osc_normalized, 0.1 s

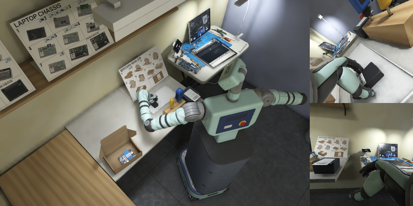R 320 -229 100, 10 74 -67, 97 8 23, 54, tips 13 6 105, 18 73 105, 4 73 105. L 453 368 23, 1 -2 -100, -47 88 -2, 55, tips 13 -5 105, 18 -73 105, 3 -73 105. Base. Camera -660 675 1597, 57 -16 -81, -27 -96 1

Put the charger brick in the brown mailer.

[0.000, 0.000, 0.000, 0.000, 0.000, 0.000, -0.36, 0.000, 0.000, 0.000, 0.000, 0.000, 0.000, 0.000, 0.000, 0.000, -0.003, 0.000, 0.002, 0.000, 0.000, 0.000, -0.34, 0.000, -0.013, 0.000, 0.000, 0.011, 0.000, 0.000, 0.010, 0.000, 0.000, 0.000, 0.000]
